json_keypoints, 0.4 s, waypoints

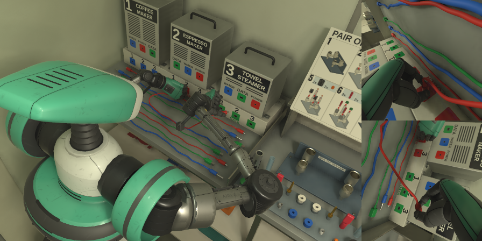R 551 -85 167, 58 -54 -62, 60 79 -13, 2, tips 16 35 125, 16 60 126, 7 45 63, -10 43 56, -22 42 51. L 681 187 41, 88 3 -47, 12 96 27, 2, tips 17 -35 124, 18 -59 126, 7 -45 62, -10 -43 56, -22 -42 51. Base. Camera -245 -467 983, 58 41 -71, 61 -79 4
{"right": {"points": [482.4, -20.9, 241.2, 544.8, -94.2, 168.7, 558.1, -76.5, 165.7], "thumb": [15.6, 35.2, 124.9], "index": [16.0, 60.0, 126.5], "middle": [6.6, 45.0, 63.0], "ring": [-10.0, 43.0, 56.0], "little": [-22.0, 42.0, 50.8]}, "left": {"points": [575.1, 183.4, 97.6, 682.0, 197.1, 43.8, 679.5, 176.3, 37.9], "thumb": [16.9, -35.1, 123.8], "index": [17.8, -58.8, 125.9], "middle": [6.6, -44.9, 62.5], "ring": [-10.1, -43.4, 55.5], "little": [-22.4, -42.3, 51.1]}, "base": [0.0, 0.0, 0.000]}

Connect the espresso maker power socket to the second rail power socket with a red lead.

{"right": {"points": [481.6, -21.9, 242.4, 544.8, -94.2, 169.8, 556.7, -78.4, 167.1], "thumb": [16.8, 46.2, 121.8], "index": [17.5, 48.4, 123.0], "middle": [6.6, 45.0, 62.8], "ring": [-10.1, 43.2, 56.0], "little": [-21.6, 42.0, 50.7]}, "left": {"points": [571.0, 182.1, 97.5, 678.2, 197.8, 44.3, 675.3, 173.3, 37.4], "thumb": [16.8, -32.4, 123.7], "index": [15.4, -62.2, 125.8], "middle": [6.6, -45.0, 63.4], "ring": [-10.2, -43.6, 55.3], "little": [-22.1, -42.3, 51.4]}, "base": [-0.1, -0.3, 0.000]}
